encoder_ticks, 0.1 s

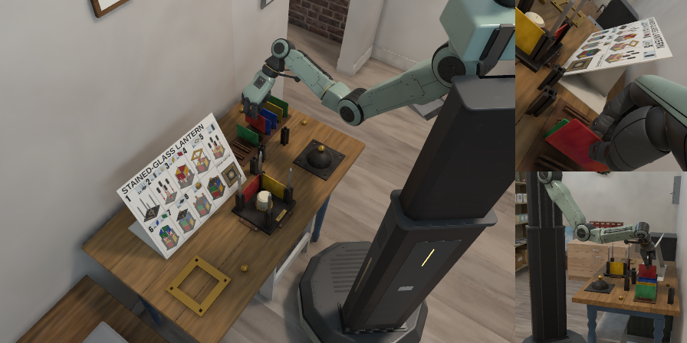R joints -40 32 71 40 -96 -91, 449 479 148, 8 13 -99, -70 71 4, 0, tips 20 48 148, 31 64 150, 8 65 150, -13 50 70. Torso joints 747. Base. Camera -712 537 1285, 61 -4 -79, -5 -100 1
1597,2407,2857,2506,955,1014,0,20,48,148,31,64,150,8,65,150,-13,50,70,747,0,0,2048

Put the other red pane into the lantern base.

1590,2380,2990,2503,923,1148,0,22,66,141,29,54,146,7,56,145,-13,51,68,747,0,0,2048
